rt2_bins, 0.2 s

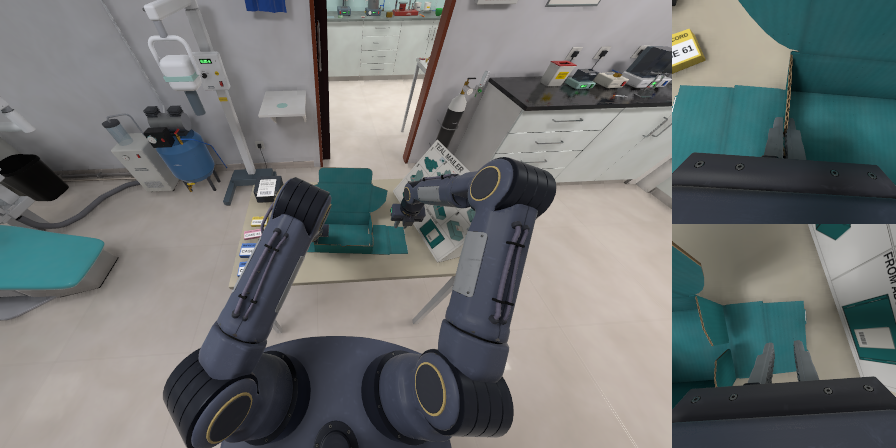R 591 -256 98, 20 -1 -98, -5 -100 0, 24. L 615 79 24, 57 -3 -82, -4 -100 0, 2. Base. Head 0 52. Camera 49 -2 791, 62 0 -78, 0 -100 0

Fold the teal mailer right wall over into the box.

0 130 93 115 128 132 128 198 128 131 127 126 128 128 255 128 128 128 128 128
